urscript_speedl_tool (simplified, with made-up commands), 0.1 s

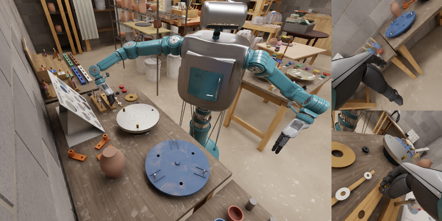R -351 663 934, 0 100 -1, 73 0 -69, 2, tips 16 38 124, 24 53 125, 7 57 125. L 566 592 532, 0 100 0, 79 0 62, 96, tips 15 12 123, 21 -106 124, 4 -106 125. Base. Camera 706, 2 61 79, 100 -3 0

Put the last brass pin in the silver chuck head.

right: speedl(in_tool([0.009, 0.018, -0.125, 0.00, 0.00, 0.00]), a=5)
right: rq_move(255)
right: set_thumb([0.000, 0.000, 0.000])
right: set_index([0.000, 0.000, 0.000])
right: set_middle([0.000, 0.000, 0.000])
left: speedl(in_tool([0.000, 0.000, 0.000, 0.00, 0.00, 0.00]), a=5)
left: rq_move(0)
left: set_thumb([0.000, 0.000, 0.000])
left: set_index([0.000, 0.000, 0.000])
left: set_middle([0.000, 0.000, 0.000])
set_base([0.000, 0.000, 0.00])
